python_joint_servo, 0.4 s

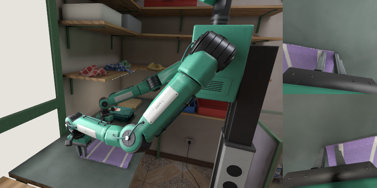R joints 53 -2 -73 37 60 -71 -55, 658 13 814, -7 9 -99, -100 -5 7, 26. L joints 31 17 -26 63 34 -88 -72, 634 264 815, -6 -11 -99, 99 9 -7, 22. Torso joints 826. Base. Camera 96 839 1387, 34 -90 -28, -93 -36 5
right.servo_j([0.933, -0.037, -1.278, 0.649, 1.054, -1.241, -0.962])
right.gripper.move(0.026)
left.servo_j([0.537, 0.305, -0.447, 1.096, 0.589, -1.534, -1.253])
left.gripper.move(0.022)
torso.move(0.826)
base.move(0.000, 0.000, 0.000)

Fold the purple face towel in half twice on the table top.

right.servo_j([0.930, -0.048, -1.268, 0.626, 1.072, -1.265, -0.980])
right.gripper.move(0.016)
left.servo_j([0.543, 0.300, -0.449, 1.076, 0.601, -1.566, -1.255])
left.gripper.move(0.014)
